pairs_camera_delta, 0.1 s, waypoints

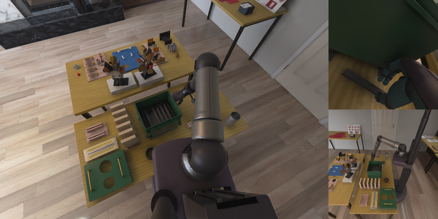R 95 -40 1080, 0 47 89, -99 12 -6, 20, tips 14 29 125, 23 65 125, 6 65 125, -10 40 66, -21 39 59. Base. Camera 981, 0 -47 -88

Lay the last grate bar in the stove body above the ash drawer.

position x=+0 y=+14 z=+22 grip=-1 thumb thumb_x=+0 thumb_y=+0 thumb_z=+0 index index_x=+0 index_y=+0 index_z=+0 middle middle_x=+0 middle_y=-1 middle_z=+0 ring ring_x=+0 ring_y=+0 ring_z=+0 little little_x=+1 little_y=+0 little_z=-1 | base forward=+0 left=+0 turn_left=+0.0
